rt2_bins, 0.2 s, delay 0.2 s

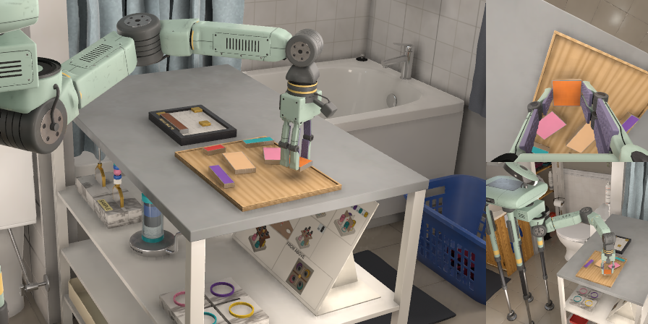R 798 -58 56, 1 0 -100, -92 -39 0, 48. Base. Camera -120 -1435 745, 45 80 -39, 88 -48 4

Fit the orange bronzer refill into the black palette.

0 123 166 131 128 129 163 162 128 128 128
